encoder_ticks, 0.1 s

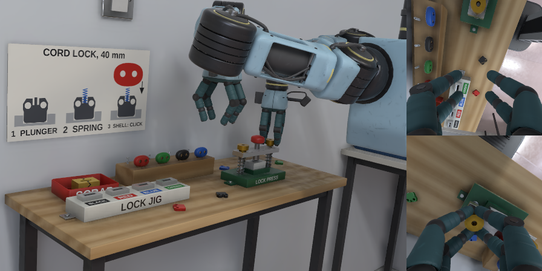R joints 101 13 -98 103 -81 82 149, 376 32 103, 0 0 -100, -50 87 0, 0, tips 18 -8 131, 19 8 130, -19 9 131, -19 -7 131. L joints 120 77 -102 130 -74 99 -113, 352 273 182, 0 0 -100, -97 -24 0, 35, tips 19 26 131, 19 -26 131, -19 -25 132, -19 26 132. Torso joints 644. Base. Camera -417 1114 360, 68 -71 -19, -71 -70 9
3202,2194,929,3221,1131,2981,3744,0,18,-8,131,19,8,130,-19,9,131,-19,-7,131,3408,2923,886,3529,1203,3170,766,35,19,26,131,19,-26,131,-19,-25,132,-19,26,132,644,0,0,2048

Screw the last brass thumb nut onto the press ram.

3211,2194,922,3220,1139,2975,3938,6,18,-12,131,19,12,130,-19,12,131,-19,-12,131,3408,2923,886,3529,1203,3170,766,36,19,26,131,19,-26,131,-19,-25,132,-19,26,131,644,0,0,2048
